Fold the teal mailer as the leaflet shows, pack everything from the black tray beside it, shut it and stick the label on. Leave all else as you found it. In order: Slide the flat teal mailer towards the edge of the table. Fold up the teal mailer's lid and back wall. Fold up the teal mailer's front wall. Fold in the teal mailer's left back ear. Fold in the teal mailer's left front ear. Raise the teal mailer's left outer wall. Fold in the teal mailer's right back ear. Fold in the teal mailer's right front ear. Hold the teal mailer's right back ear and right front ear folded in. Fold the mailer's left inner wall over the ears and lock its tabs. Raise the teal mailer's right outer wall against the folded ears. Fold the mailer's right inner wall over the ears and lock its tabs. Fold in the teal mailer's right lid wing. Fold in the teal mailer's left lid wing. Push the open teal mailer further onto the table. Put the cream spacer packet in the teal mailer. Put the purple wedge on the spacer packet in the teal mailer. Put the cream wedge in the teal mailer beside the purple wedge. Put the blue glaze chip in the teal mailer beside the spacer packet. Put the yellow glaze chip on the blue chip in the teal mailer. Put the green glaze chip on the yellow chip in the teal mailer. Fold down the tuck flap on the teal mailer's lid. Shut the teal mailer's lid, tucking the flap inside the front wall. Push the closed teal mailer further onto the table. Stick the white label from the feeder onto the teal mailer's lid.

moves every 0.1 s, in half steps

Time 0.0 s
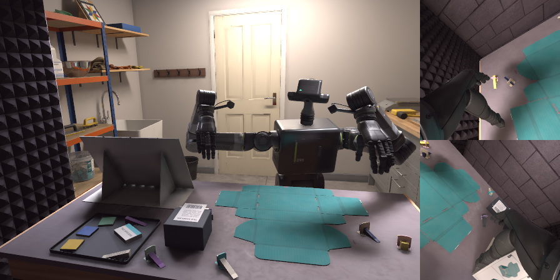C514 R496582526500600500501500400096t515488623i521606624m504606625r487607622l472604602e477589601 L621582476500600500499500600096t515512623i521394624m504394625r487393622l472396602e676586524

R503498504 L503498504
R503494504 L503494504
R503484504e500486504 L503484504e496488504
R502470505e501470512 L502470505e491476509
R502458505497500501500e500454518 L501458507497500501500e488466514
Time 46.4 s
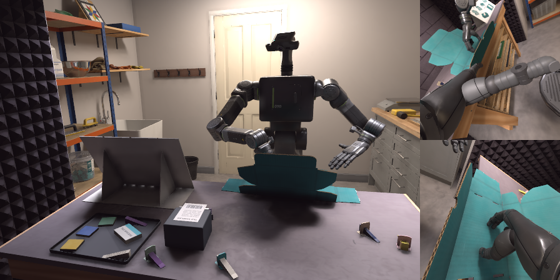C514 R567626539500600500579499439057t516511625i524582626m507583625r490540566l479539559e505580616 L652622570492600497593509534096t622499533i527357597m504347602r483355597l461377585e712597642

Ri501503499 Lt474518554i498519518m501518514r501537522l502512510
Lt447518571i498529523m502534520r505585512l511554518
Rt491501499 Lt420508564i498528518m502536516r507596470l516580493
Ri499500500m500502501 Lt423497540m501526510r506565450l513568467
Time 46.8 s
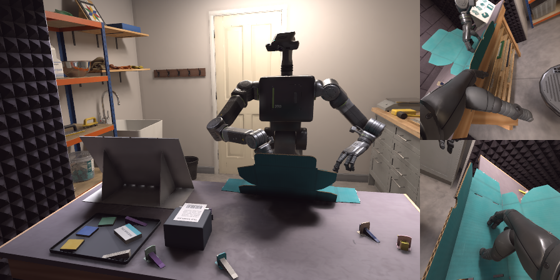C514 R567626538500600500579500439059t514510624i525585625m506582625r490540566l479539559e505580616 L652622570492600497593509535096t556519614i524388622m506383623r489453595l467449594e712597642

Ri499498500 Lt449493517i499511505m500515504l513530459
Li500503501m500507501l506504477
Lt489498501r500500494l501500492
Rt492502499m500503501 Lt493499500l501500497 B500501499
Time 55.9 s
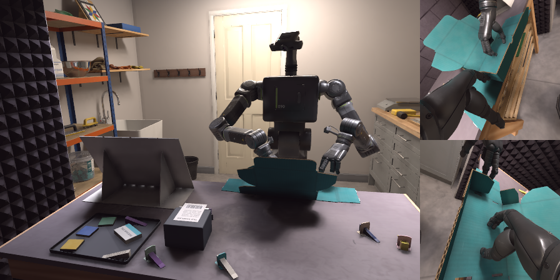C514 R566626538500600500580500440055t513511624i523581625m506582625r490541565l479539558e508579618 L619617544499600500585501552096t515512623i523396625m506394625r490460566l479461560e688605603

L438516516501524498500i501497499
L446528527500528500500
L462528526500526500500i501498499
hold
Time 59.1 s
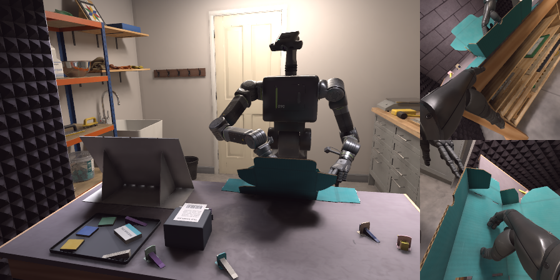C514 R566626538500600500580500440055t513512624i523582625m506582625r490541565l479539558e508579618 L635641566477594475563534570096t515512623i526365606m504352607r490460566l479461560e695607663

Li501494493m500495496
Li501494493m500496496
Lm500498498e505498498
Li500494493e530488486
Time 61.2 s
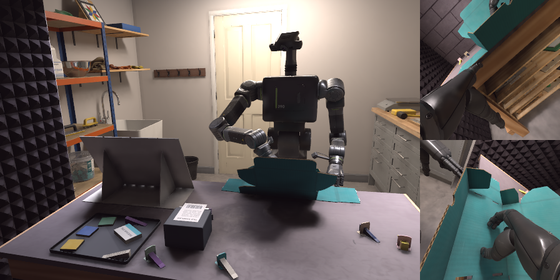C514 R566626538500600500580500440055t513512624i523582625m506582625r490541565l479539558e508580618 L630648563486594468538535586096t515512623i527357597m504347602r490460566l479461560e682611669

L475498456500484500500e453524469
L484482465e493514465
L496468482500502500500e523504471
R498528504 L503458490501508498500m500496496
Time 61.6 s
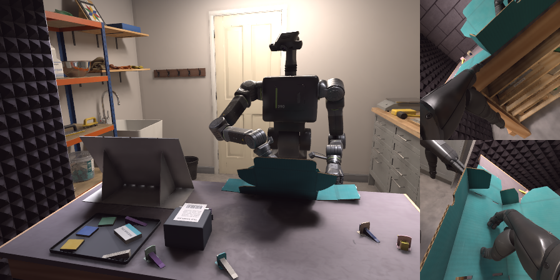C514 R566626538500600500580500440055t513512624i523582625m506582625r490541565l479539558e508580618 L628644558487594468535534587096t515512623i527358598m505351607r490460566l479461560e678613663

L505456487500512500500m500492491
L505460476500522500500i499497496m500490488
L506464461499534502500i499494492m500486482
L510472458500540500500i499491488m499493490
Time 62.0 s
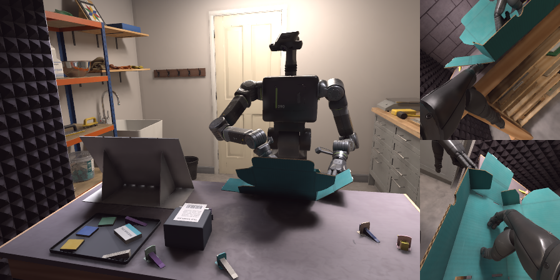C514 R566626538500600500580500440055t513512624i523582625m506582625r490541565l479539558e508579618 L629638554483594471549533581096t515512623i527359599m505340593r490460566l479461560e691612653

L510472458499542502500i499489486m500501501
L508470462499542502500i499492490m500506509
L505472462503542499500i501497496m500507509
L503474463504540496500i504503505m500505506
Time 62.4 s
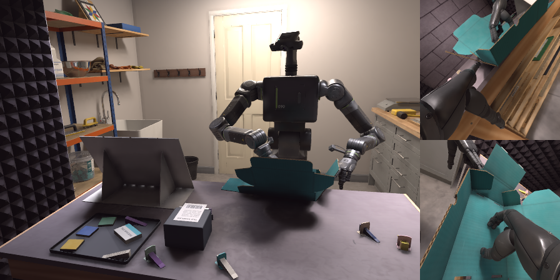C514 R566626538500600500580500440055t513512624i523582625m506582625r490541565l479539558e508580618 L631633547476594477569533564096t515512623i524352590m504345601r490460566l479461560e711601631

L501476462505540494500i506509510
L500476464505538494500i508512513
L501476467506540492500i508511510
L498476468506540492500
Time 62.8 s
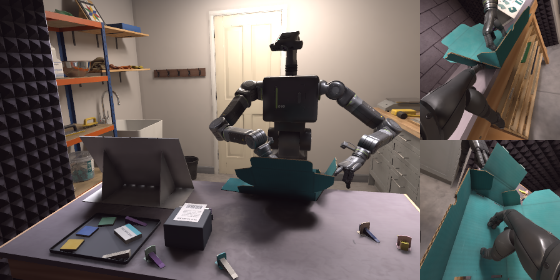C514 R566626538500600500580500440055t513511624i523582625m506582625r490541565l479539558e508579618 L631629540477596487585527545096t515512623i530366605m504347602r490460566l479461560e718588612

L497474465505540491500i502496496
L496474464504540493500i498488488
L496472464501540494500i492485485
L494470463501540494500i488486484
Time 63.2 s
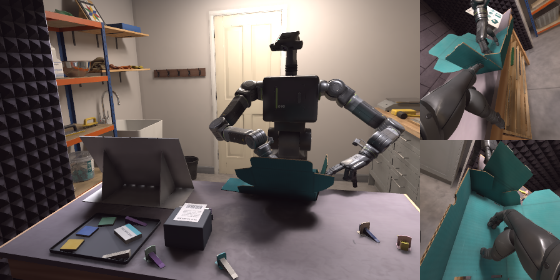C514 R566626538500600500580500440055t513511624i523582625m506582625r490541565l479539558e508579618 L631624534479598495595521521096t515512623i525356596m504347602r490460566l479461560e713585600

L493468465501540494500i489488482
L491462464502538496500i495493489
L488456470502534501500i505497494
L485444472502530510500i514502503
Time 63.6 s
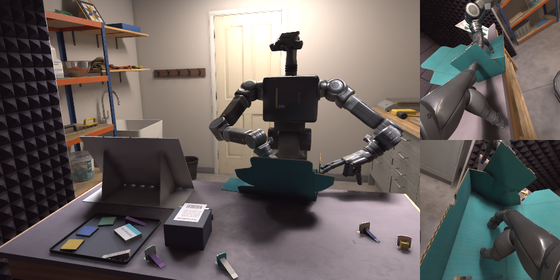C514 R566626538500600500580500440055t513511624i523582625m506582625r490541565l479539558e508579618 L630617527480598501598520497096t515512623i520349585m504347602r490460566l479461560e705583588

L479444478500526513500i513509512
L469462491501516512500i513513515
L462488505501506507500i507512513
L458502512i498503505m501498499
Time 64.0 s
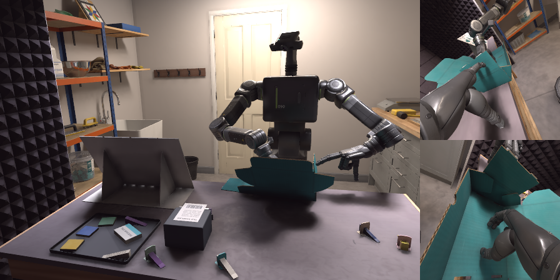C514 R566626538500600500580500440055t513511624i523582625m506582625r490541565l479539558e508579618 L624611526472596503595528488096t515512623i535362601m504348603r490460566l479461560e699583583

L468502511501500503500i493497498m501499500
L508498497500500496500i492495496m501499499
L556494483499500488500
L585492473497500483500m501496494
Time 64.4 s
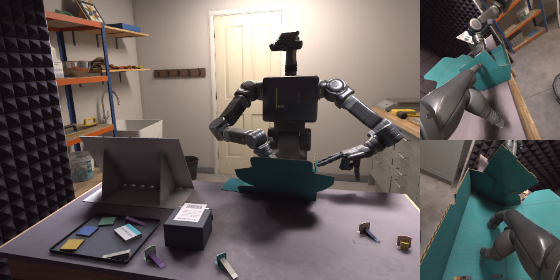C514 R566626538500600500580500440055t513511624i523582625m506582625r490541565l479539558e508579618 L628610525476597503596524488096t515512623i527357597m505348605r490460566l479461560e699582583

L588496473498500481500m500494492
L587506474496498476500m500494492
L581516478497496471500m499494492
L580524480496496469500m499495493
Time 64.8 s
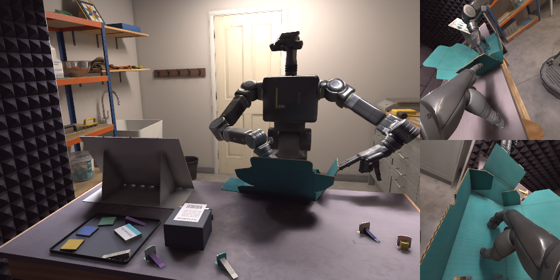C514 R566626538500600500580500440055t513511624i523581625m506582625r490541565l479539558e508579618 L646612520492600501599508489096t515512623i527357597m504343597r490460566l479461560e704577582

L573528481497496470500m500499498
L547520488499496479500m500503504
Lm500505507
Lm500504505
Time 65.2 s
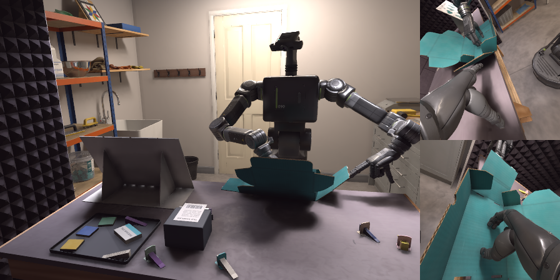C514 R566626537500600500580500440055t513511624i523581625m506582625r490541565l479539558e508579618 L655616518503600500600497491096t515512623i527357597m504344599r490460566l479461560e705574582

hold
L497498501
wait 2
L498498504
hold
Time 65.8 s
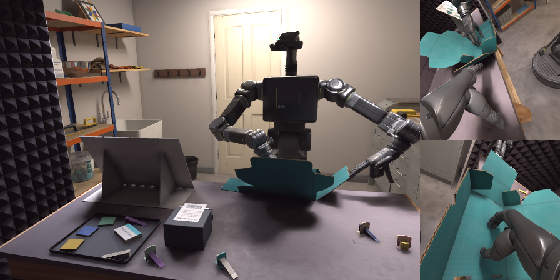C514 R566626537500600500580500440055t513511624i523581625m506582625r490541565l479539558e508579618 L655616518504600500600496491096t515512623i527357597m504347602r490460566l479461560e706574582

hold
hold
L523466494t500494501i499518516m501527518
L544430489498498499500t500489501i497552528m502556523
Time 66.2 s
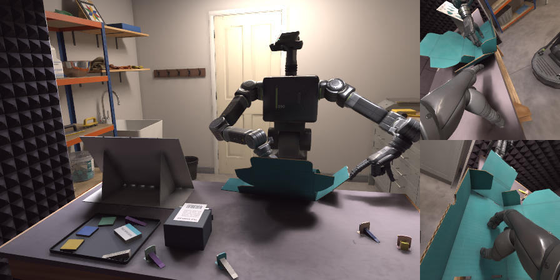C514 R566626537500600500580500440055t513511624i523582625m506582625r490541565l479539558e508579618 L657612518504600500600496491096t515510623i526366607m505361614r490460566l479461560e706573582

L537398494498492499500t500485501i497552524m502554518
L503396508500488500500i498538512e521460497
L455424518502486501500i499518502m500512501
R498524508 L419458522501486503500t500493500i500507500m500509500
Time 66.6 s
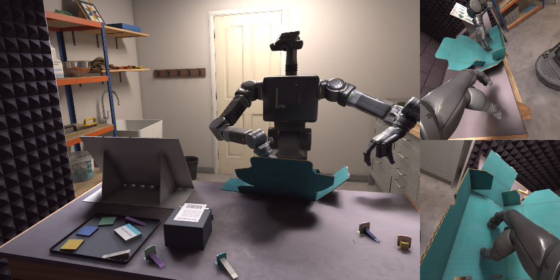C514 R566626538500600500580500440055t513511624i523581625m506582625r490541565l479539558e508579618 L656595519503600500600497499070t515495627i523415625m506406625r490460566l479461560e710566582

R497508505501504498500 L392488524501488503500t500492498i500499500m500503500
R494490504501506498500 L382498526501488503500t500483497i500503500m500504500r500499499l500500499
R470476514500506500500 L379502526500488504500t500503499i500501500m500502500r500499500l501500500
R444466528498504499500 L380502529498488504500t500502500m500505500l500500501
